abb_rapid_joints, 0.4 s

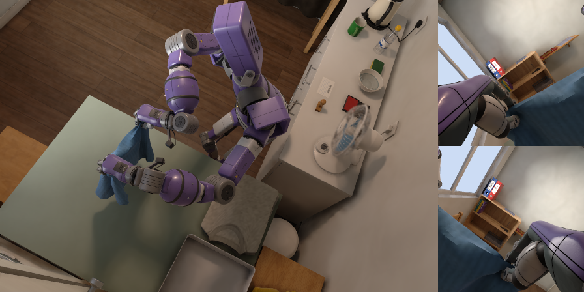R joints 147 -11 -105 78 -101 112 -60, 506 67 1222, 29 -26 -92, 66 -64 39, 1, tips 17 32 124, 22 49 125, 4 48 126, -13 47 122. L joints 97 41 -36 74 86 -72 -22, 643 209 1225, 29 -27 -92, -66 64 -39, 0, tips 20 -44 121, 26 -60 126, 4 -59 126, -13 -53 122. Torso joints 468. Base. Camera 611 662 2426, -27 -32 -91, -93 33 16
T_ROB_R: MoveAbsJ [146.7,-11.4,-105.5,78.4,-101.1,111.8,-59.9], vmax, fine, tool0;
T_ROB_R: g_MoveTo 1.5;
T_ROB_R: Set_thumb [16.5,32.3,123.8];
T_ROB_R: Set_index [21.6,49.2,125.3];
T_ROB_R: Set_middle [3.6,48.4,126.2];
T_ROB_R: Set_ring [-12.7,47.3,121.6];
T_ROB_L: MoveAbsJ [97.3,41.2,-35.8,73.8,85.7,-72.1,-22.0], vmax, fine, tool0;
T_ROB_L: g_MoveTo 0.2;
T_ROB_L: Set_thumb [20.3,-44.3,121.4];
T_ROB_L: Set_index [25.9,-60.3,126.1];
T_ROB_L: Set_middle [3.7,-58.6,125.8];
T_ROB_L: Set_ring [-12.8,-52.7,122.3];
Set_torso [467.9];
Set_base [0.0,0.0,0.0];

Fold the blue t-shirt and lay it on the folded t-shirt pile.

T_ROB_R: MoveAbsJ [140.8,-12.2,-107.9,75.6,-101.5,109.2,-61.2], vmax, fine, tool0;
T_ROB_R: g_MoveTo 0.0;
T_ROB_R: Set_thumb [19.4,66.2,108.6];
T_ROB_R: Set_index [18.0,27.1,113.8];
T_ROB_R: Set_middle [5.5,35.8,119.1];
T_ROB_R: Set_ring [-12.7,47.1,121.5];
T_ROB_L: MoveAbsJ [90.7,36.6,-30.5,69.5,80.7,-74.4,-25.6], vmax, fine, tool0;
T_ROB_L: g_MoveTo 0.0;
T_ROB_L: Set_thumb [19.4,-68.6,108.3];
T_ROB_L: Set_index [20.2,-38.7,116.7];
T_ROB_L: Set_middle [4.7,-47.2,120.3];
T_ROB_L: Set_ring [-12.6,-51.6,121.9];
Set_torso [492.8];
Set_base [0.1,-0.1,0.0];
